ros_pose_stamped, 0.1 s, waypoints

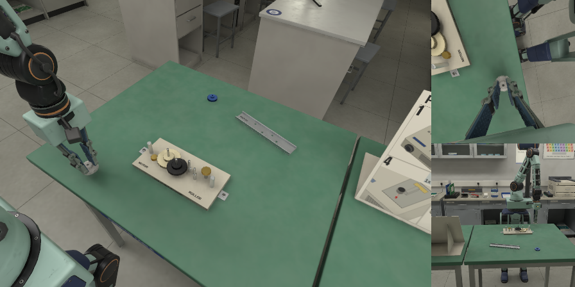R 263 157 58, 1 0 -100, -100 -1 -1, 19. Base. Camera 109 -293 564, 58 31 -75, 52 -85 5
pose: {position: {x: 0.2635, y: 0.1572, z: 0.0577}, orientation: {x: -0.709, y: 0.705, z: -0.002, w: 0.004}}
gripper: {position: 0.0186}
base: {forward: 0.0000, left: 0.0000, turn_left: 0.000}

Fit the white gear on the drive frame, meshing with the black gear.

pose: {position: {x: 0.2949, y: 0.1061, z: 0.0877}, orientation: {x: -0.710, y: 0.705, z: -0.003, w: 0.004}}
gripper: {position: 0.0001}
base: {forward: -0.0001, left: 0.0003, turn_left: 0.000}
